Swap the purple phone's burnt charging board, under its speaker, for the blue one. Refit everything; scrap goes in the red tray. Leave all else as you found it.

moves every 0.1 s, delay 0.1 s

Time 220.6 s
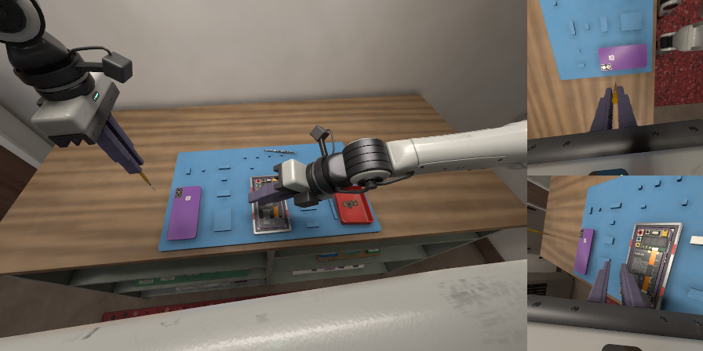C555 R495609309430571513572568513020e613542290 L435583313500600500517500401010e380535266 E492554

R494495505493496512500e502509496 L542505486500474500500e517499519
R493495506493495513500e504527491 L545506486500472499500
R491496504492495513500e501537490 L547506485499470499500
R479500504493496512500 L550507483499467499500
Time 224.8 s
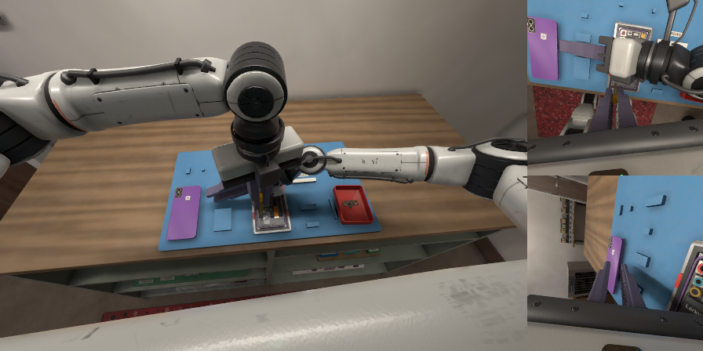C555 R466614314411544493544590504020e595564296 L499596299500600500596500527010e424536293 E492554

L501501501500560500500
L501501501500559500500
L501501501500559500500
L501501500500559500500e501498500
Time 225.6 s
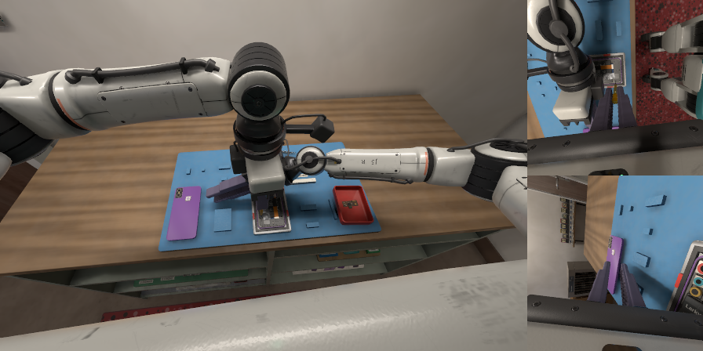C554 R466614314411544493544590504020e595564296 L499597300500600499505499400010e425537294 E492554

L501501499500559500500e500498500
L500501499500559500500
L500501499500560500500
L500501499500560500500
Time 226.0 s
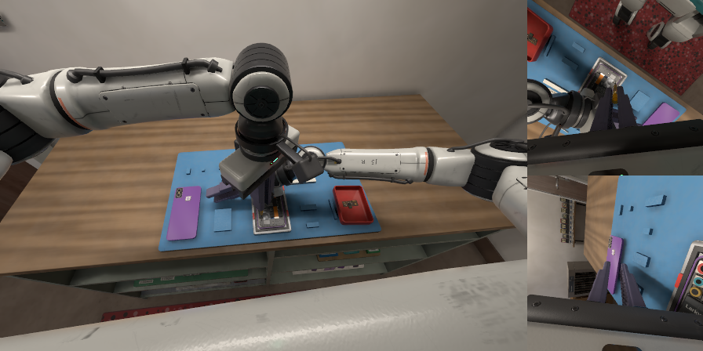C554 R466614314411544493544590504020e595564296 L500597299499600500418499443010e425536294 E492554

L500501499500559500500
L499501499500559499500e499497500
Re499498502 L499501500500559499500
L499501500500559500500
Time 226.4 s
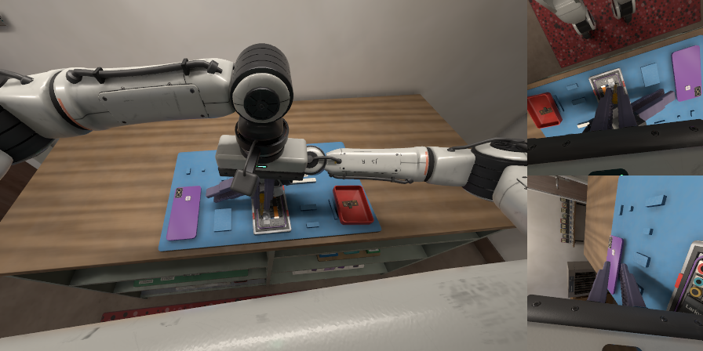C554 R466614314410544493544590504020e596563296 L499596299499600500402499518010e425535294 E492554

L499502500500559500500
L499501500500555500500
L499501500500535500500
hold
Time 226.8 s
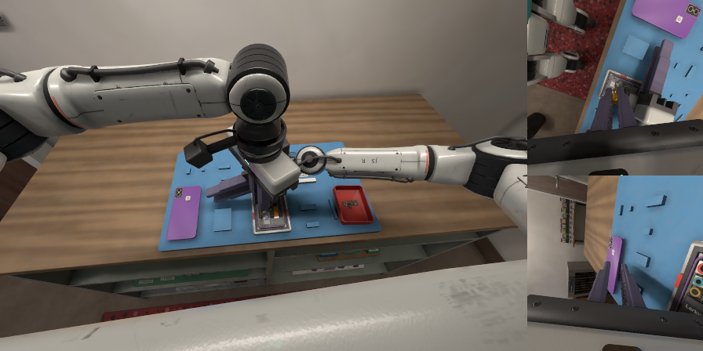C554 R466614314410544493544590504020e595563297 L499597299500600500450500587010e424535294 E492554

L500501500500502500500
hold
hold
hold
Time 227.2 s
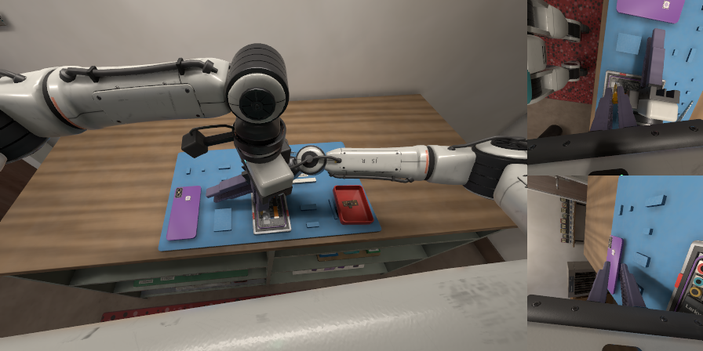C554 R466614314411544493544590504020e595563296 L499597299500600500461500592010e424535294 E492554

L500499500
L500497500500495500500
L501497500500474500500
L502499500500453500500
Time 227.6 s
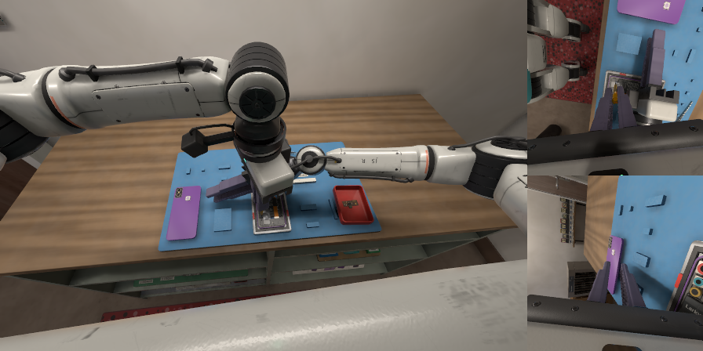C555 R466614314411544493544590504020e595563296 L499596299500600500458500591010e424535294 E492554

L502500500500443500500
L501500500500441500500e501498500
L500500501500440500500
L500500501500440500500
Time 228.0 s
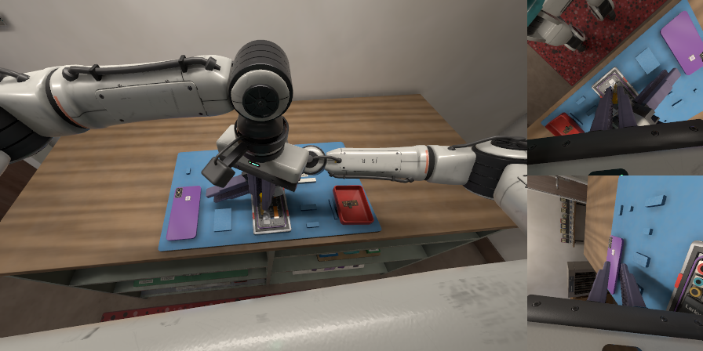C555 R466614314411544493544590504020e595563296 L500596299500600500406500534010e425535294 E492554

L501500501499441500500
L501500501500441500500e500498500
L500500501500441500500
L499500501500441500500
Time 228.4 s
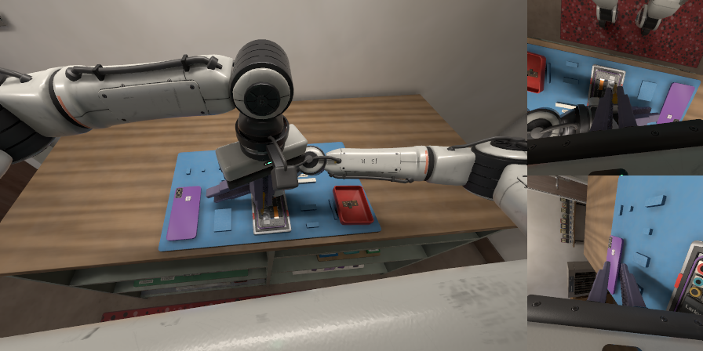C555 R466614314411544493544590504020e595563296 L500596299500600500415500447010e425535294 E492554

L499500501500441500500
L499500501500441500500e500498500
L499500501500440500500
L499500501500440500500
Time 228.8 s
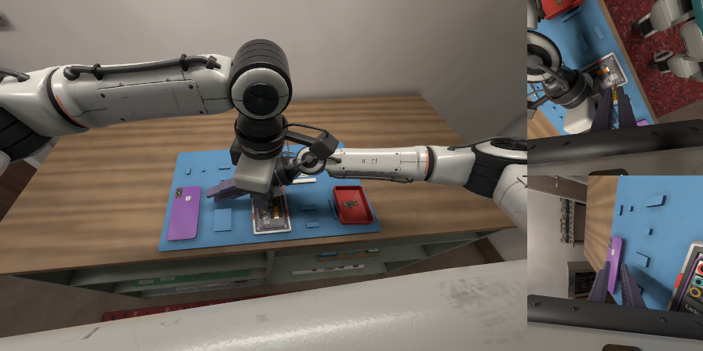C555 R466614314410544493544590504020e595563296 L500596300500600500488500401010e425535294 E492554

L498500500499441500500
L498500499499441500500e497498499
L499500499500441500500
L499500499500441500500
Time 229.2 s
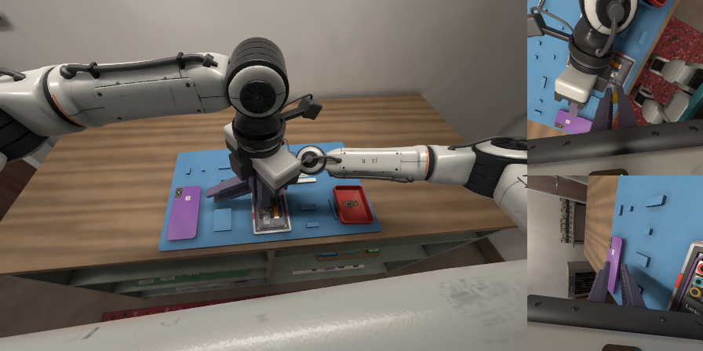C555 R466614314411544493544590504020e595563296 L499596300500600499570500429010e424535293 E492554

L499500499500441500500
L499500499500440500500
L500500499500440500500e499498500
L500500499500441500500
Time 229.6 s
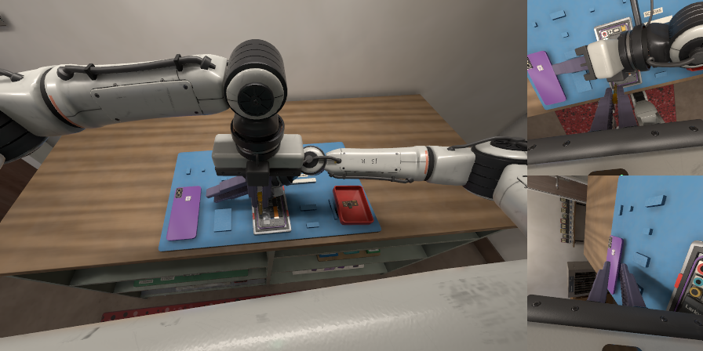C555 R466614314411544493544590504020e595563296 L499596299500600500599500511010e424535293 E492554

L500500499500441500500
L500500498500445500500
L500502499500466500500
L501504500500488499500
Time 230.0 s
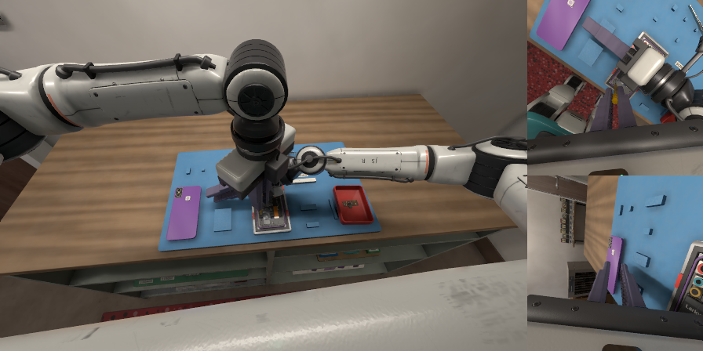C555 R466614314411544493544590504020e595563296 L498596299500600500556500583010e424535293 E492554

hold
L500501500500500500500
hold
hold
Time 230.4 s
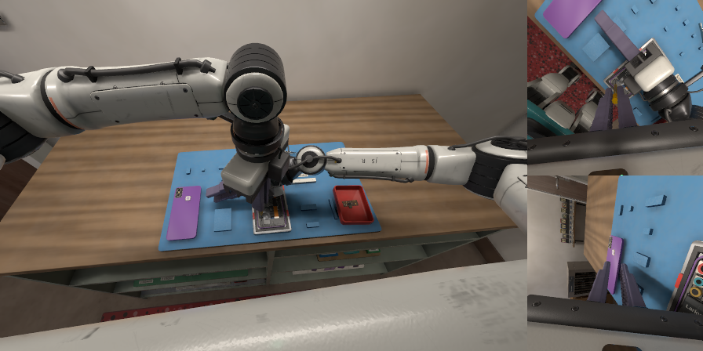C554 R466614314411544493544590504020e595563296 L499597299500600500546500589010e424535293 E492554

L500501500500525500500e499497500
L500501501500550500500
L500501501500559500500
L500501501500560500500
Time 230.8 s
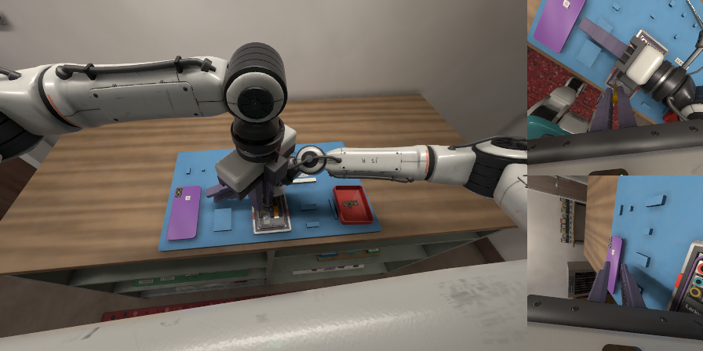C554 R466614314411544493544590504020e595563297 L499596299500600500575500567010e424534294 E492554

L500501501500560500500
L501502501500560500500e499498500
L501502501500561500500
L501501501500561500500
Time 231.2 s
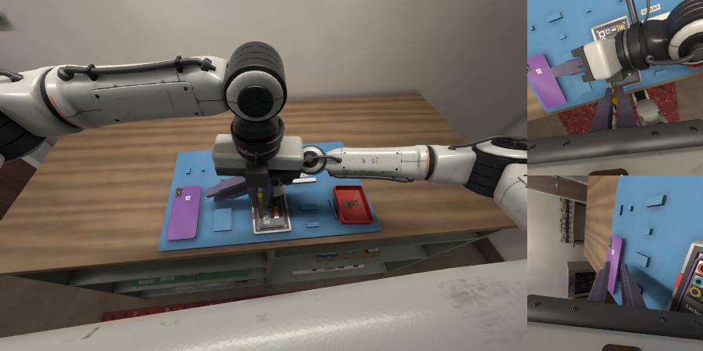C555 R466614314411544493544590504020e595563296 L499597299500600500599500484010e424535293 E492554

L501501500500560500500
L501501500500560500500
L502501500500561500500
L501501500500560500500e501499500
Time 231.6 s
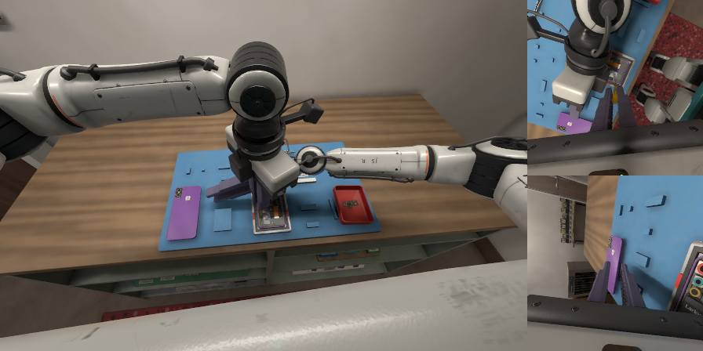C555 R466614314411544493544590504020e595563296 L499597299500600500548500413010e424535294 E492554

L501501499500560500500
L501501499500560500500
L500501499500560500500
L500502499500560500500
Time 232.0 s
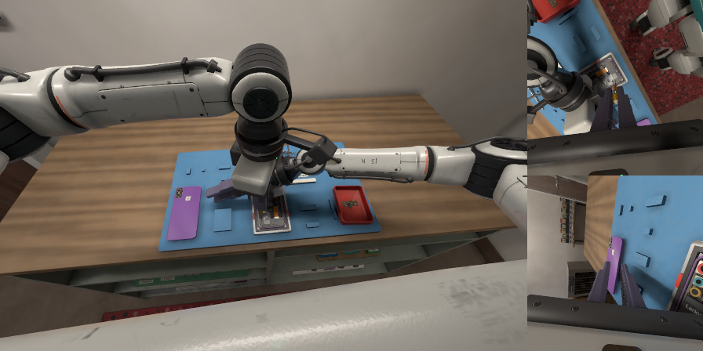C554 R466614314411544493544590504020e595563296 L500597299500600500461500408010e425535294 E492554

L500502499500559500500e500500500
L500501500500559500500
L499501500499560500500
L499501500500560500500
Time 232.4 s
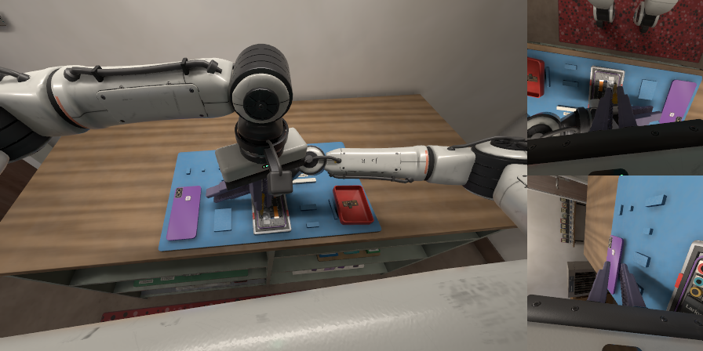C554 R466614314411544493544590504020e595563296 L500597299500600500404500473010e425535294 E492554

L499501500500559500500e499497500
L499501500500559500500
L499501500500559500500
R500500500 L499501500500555500500
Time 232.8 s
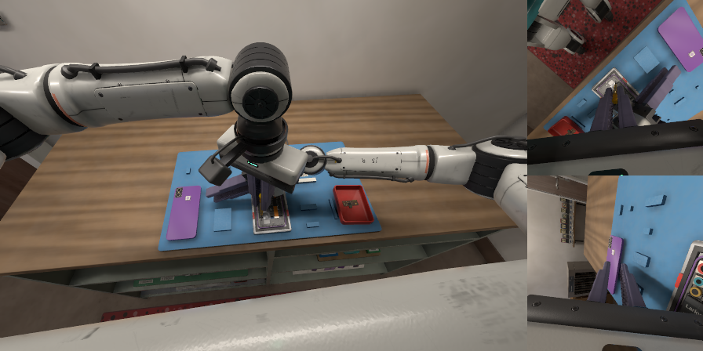C554 R466614314411544493544590504020e595563297 L499596299499600500419500559010e425534294 E492554

L500501501500535500500
hold
L500501500500502499500
hold
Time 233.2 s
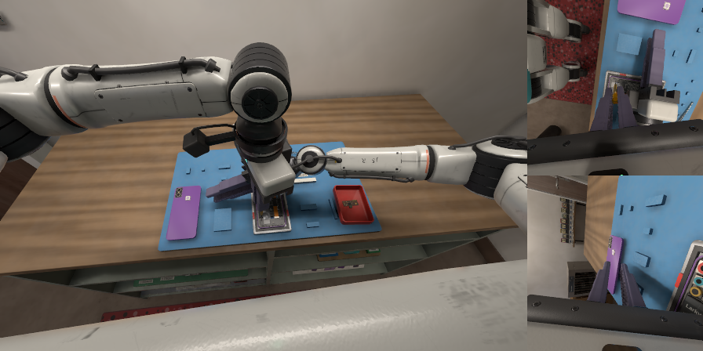C554 R466614314411544493544590504020e595563297 L499596299499600500460500592010e425535294 E492554

hold
hold
L500499500
L500497500500495500500
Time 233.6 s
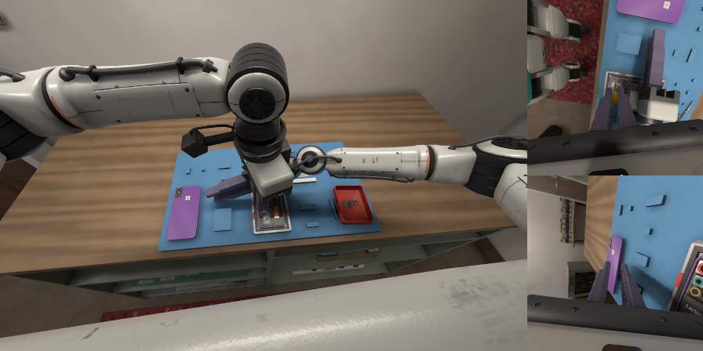C554 R466614314411544493544590504020e595563297 L499596299500600500461500592010e424535294 E492554

L500497500500475500500
L501499500500453500500e502495501
L501500500500443500500
L501500500500441500500
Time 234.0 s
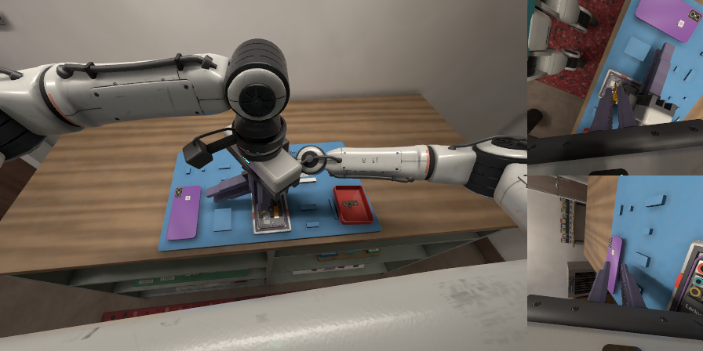C555 R466614314411544493544590504020e595563296 L499596299500600500422500563010e425534294 E492554

L501500501500440500500
L500500501500440500500
L500500501500441500500
L500500501500441500500e500497501
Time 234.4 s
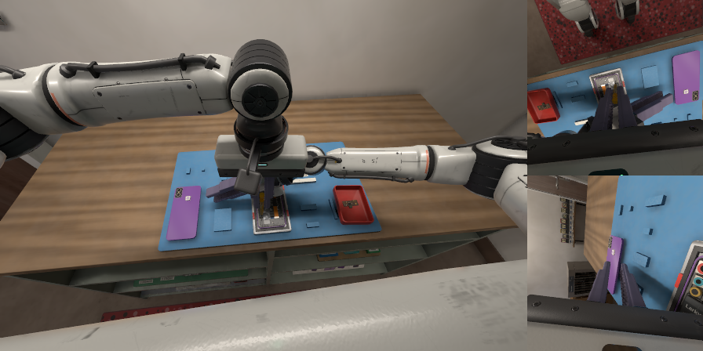C555 R466614314410544493544590504020e595563296 L500596299500600500401500489010e425534294 E492554

L500500501499441500500
L500500501500441500500
L500500501500440500500
L500500500500441500500e499498501
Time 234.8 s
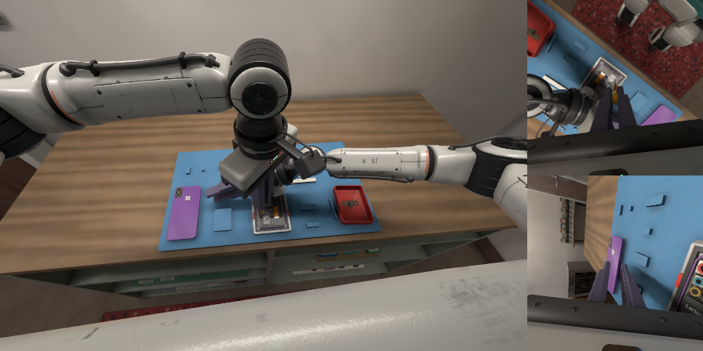C555 R466614314411544493544590504020e595563296 L499596299500600500446500416010e425534294 E492554

L499500501500441500500
L499500501500441500500
L499500500499440500500
L499500500499440500500e499497500
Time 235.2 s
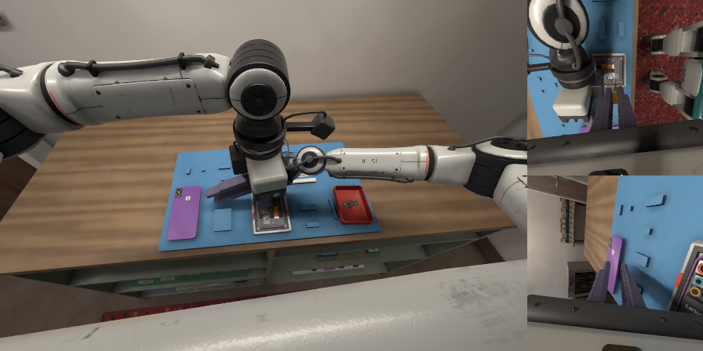C555 R466614314411544493544590504020e595563296 L499596299500600500542500409010e424534294 E492554

L499500500500441500500
L500500500500441500500
L500500499500441500500
L499500499500441500500e499497500
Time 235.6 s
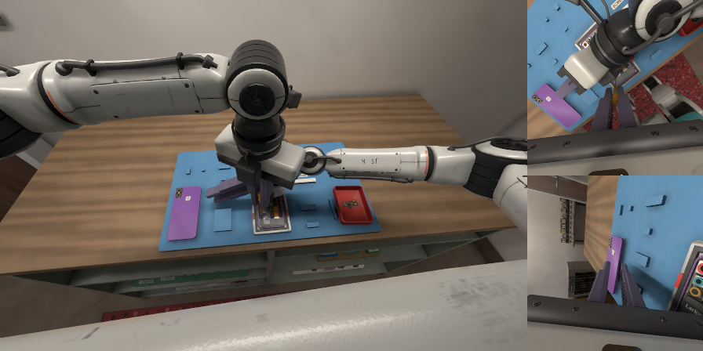C554 R466614314410544493544590504020e595563296 L499596299500600500594500466010e424534294 E492554

L500500499500441500500
L500500499500440500500
L500500499500440500500
L500500499500445500500
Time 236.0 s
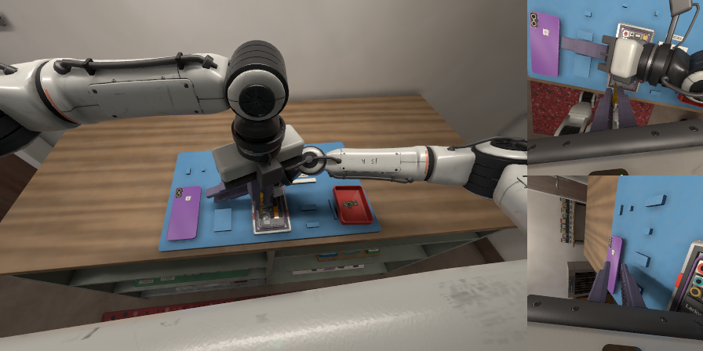C554 R466614314410544493544590504020e595563296 L499596299500600500585500553010e424533294 E492554

L500502499500466500500
L500504500500488500500
hold
hold
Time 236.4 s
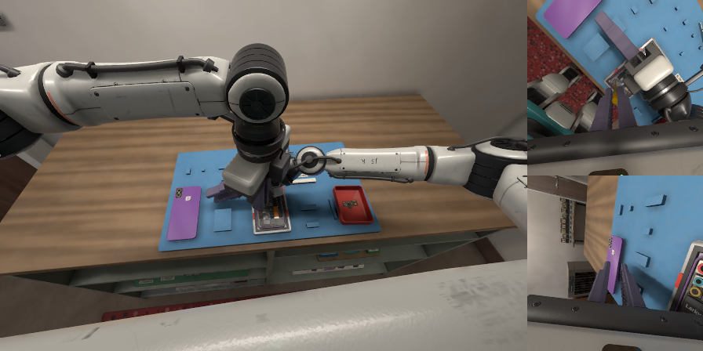C555 R466614314411544493544590504020e595563296 L499597299500600500546500589010e424534294 E492554

hold
L500501500500525500500e498497500
L499501501500550500500
L499501501500559500500
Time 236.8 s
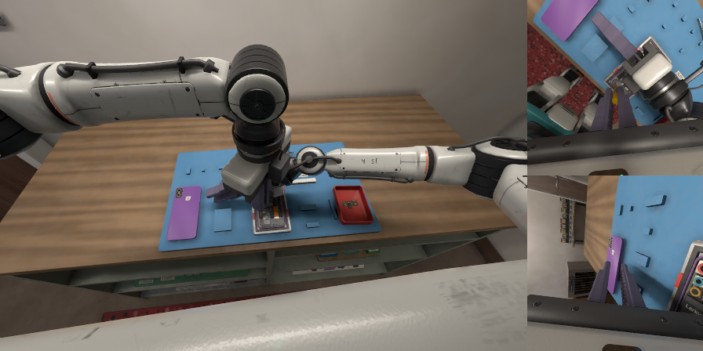C555 R466614314411544493544590504020e595563296 L499597299500600500559500581010e424533294 E492554

L500501501500559500500
L500501501500560500500
L501501501500560500500e500499500
L501501501500560500500
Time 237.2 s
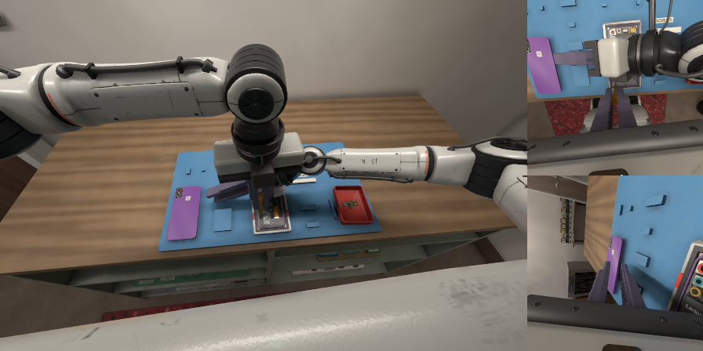C554 R466614314411544493544590504020e595563296 L499597299500600500600500505010e424534293 E492554

L501501501500560500500
L501501501500560500500
L501501500500559500500
L501501500500559500500e502498500
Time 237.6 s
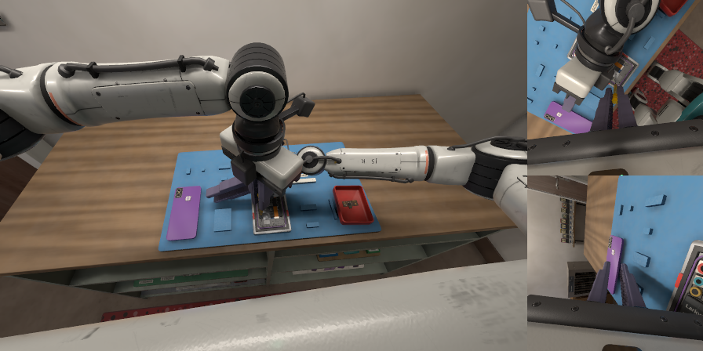C554 R466614314411544493544590504020e595563296 L499597300500600500566500425010e424534294 E492554

L501501500500560500500
L501501499500560500500
L501501499500559500500
L500501499500560500500
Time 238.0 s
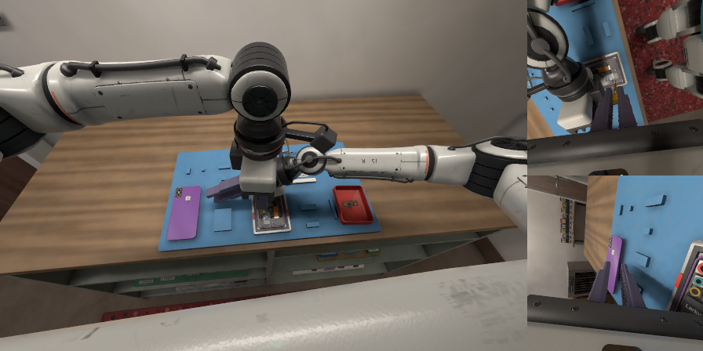C555 R466614314411544493544590504020e595563296 L499597300500600500482500402010e425534294 E492554

L500501499500560500500
L500501499500559500500e499499500
L500501499500559500500
L500501499500559500500
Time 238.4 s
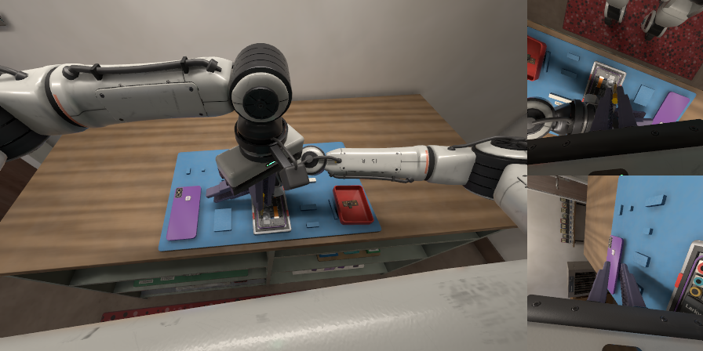C554 R466614314411544493544590504020e595563296 L500597299500600500412500452010e425534294 E492554

L499501500500559500500
L499501500500560500500
L499501500500560500500e498498500
L499501500500559500500
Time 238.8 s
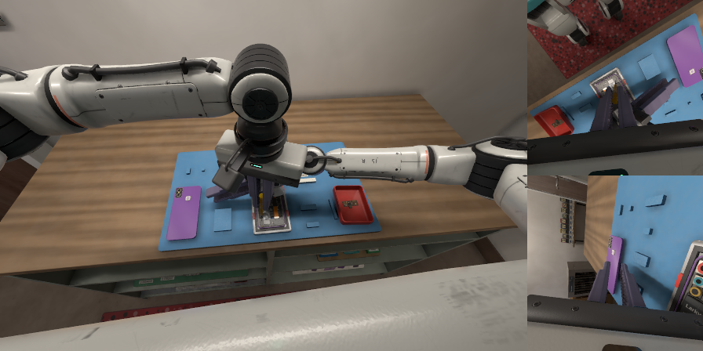C554 R466614314411544493544590504020e595563296 L499597299500600500408500540010e425535294 E492554

L499501500500555500500
L499501500500534500500
L500501500500512500500
hold
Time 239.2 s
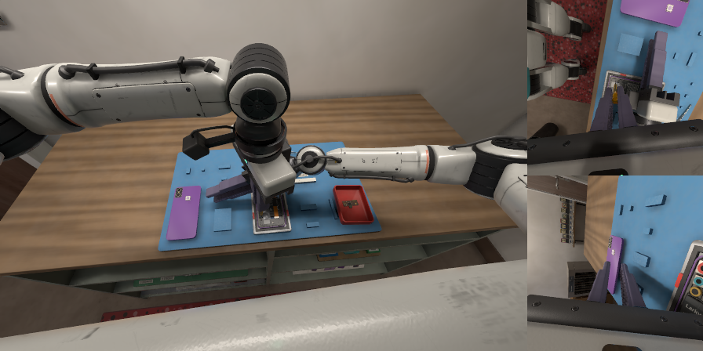C554 R466614314411544493544590504020e595563297 L499597299500600500459500591010e424534294 E492554

hold
L500499500
L500497500500495500500
L500497500500475500500
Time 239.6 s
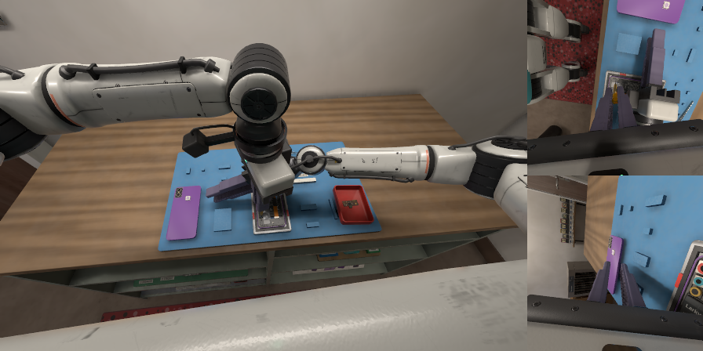C554 R466614314411544493544590504020e595563296 L499596299500600500461500592010e425534294 E492554

L500499500500453500500
L501500501500442500500e500497500
L501500501500441500500
L500500501500441500500
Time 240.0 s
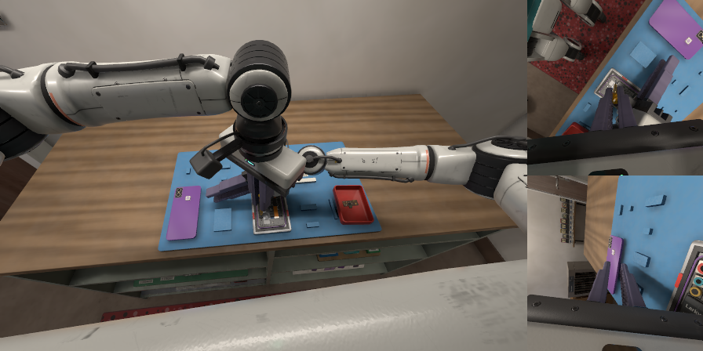C555 R466614314411544493544590504020e595563296 L499596299500600500416500554010e425534294 E492554

L500500501500441500500
L500500501500440500500e501497500
L500500500500440500500
L500500501500441500500
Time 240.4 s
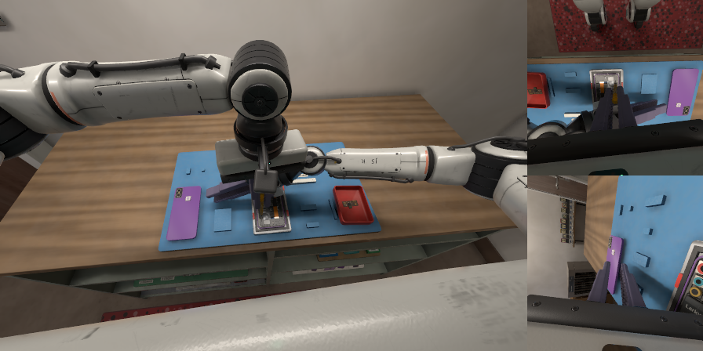C555 R466614314411544493544590504020e595563296 L499596299500600500405500468010e425534294 E492554

L500500501500441500500
L499500501500441500500e499497500
L499500500500441500500
L499500500500441500500
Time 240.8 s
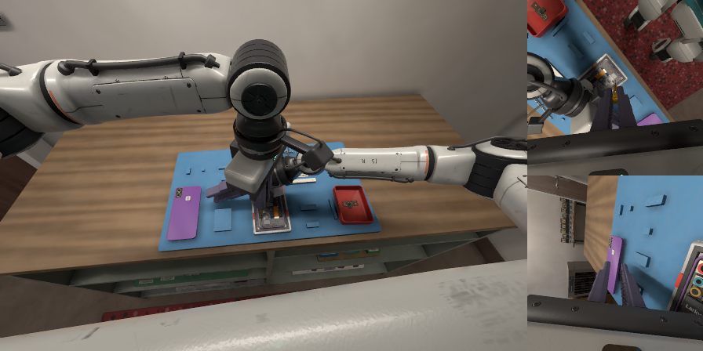C555 R466614314411544493544590504020e595563296 L499596299500600500477500403010e424533293 E492554

L500500500500440500500
L500500500499440500500e499497500
L500500499499441500500
L499500500500441500500
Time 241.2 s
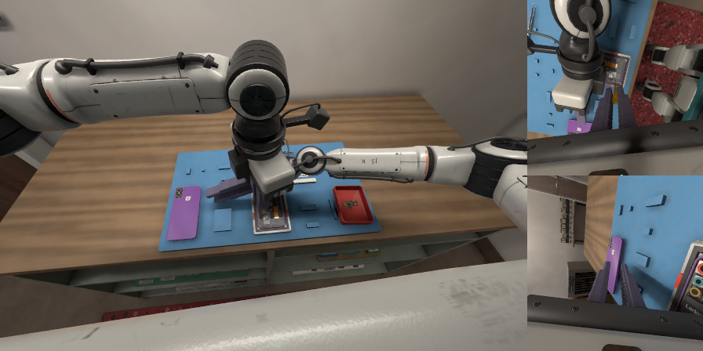C555 R466614314410544493544590504020e595563296 L499596299500600500562500422010e424532293 E492554

L499500499500441500500
L499500499500441500500
L500500499500441500500e499496500
L500500500500440500500
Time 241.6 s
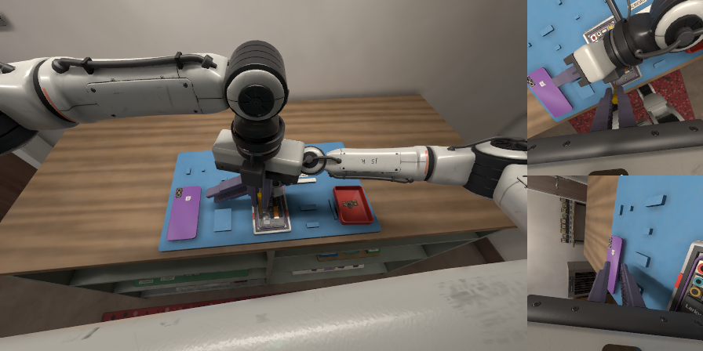C555 R466614314411544493544590504020e595563296 L499596299500600500599500488010e424532293 E492554

L501500499500440500500
L501500499500441499500
L500500499500445499500e499497500
L500502500500466500500
